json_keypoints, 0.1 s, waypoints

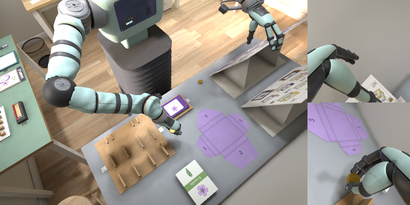R 496 -129 84, 0 -1 -100, 89 46 -1, 18, tips 13 22 105, 20 52 106, 5 53 105. L 525 210 390, 43 -6 -90, -89 14 -43, 81, tips 13 10 103, 18 -89 104, 3 -89 105. Base. Camera 714 -304 819, -45 22 -86, 57 82 -9
{"right": {"points": [496.8, -128.0, 203.8, 479.7, -137.5, 83.9, 513.3, -120.2, 83.7], "thumb": [13.0, 21.9, 105.2], "index": [20.3, 51.7, 105.8], "middle": [5.2, 52.8, 105.5]}, "left": {"points": [473.2, 217.1, 498.4, 479.7, 216.4, 368.5, 569.4, 202.7, 412.0], "thumb": [12.7, 10.3, 103.3], "index": [17.8, -89.0, 104.3], "middle": [3.4, -89.5, 105.3]}, "base": [0.0, 0.0, 0.000]}

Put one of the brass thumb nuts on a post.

{"right": {"points": [453.0, -50.4, 203.8, 444.8, -57.8, 83.8, 462.2, -43.0, 83.8], "thumb": [14.0, 31.0, 103.4], "index": [19.3, 47.7, 104.0], "middle": [5.6, 48.9, 103.6]}, "left": {"points": [473.5, 218.4, 498.1, 479.8, 217.3, 368.2, 569.6, 203.9, 411.6]}, "base": [0.6, 0.9, 0.001]}
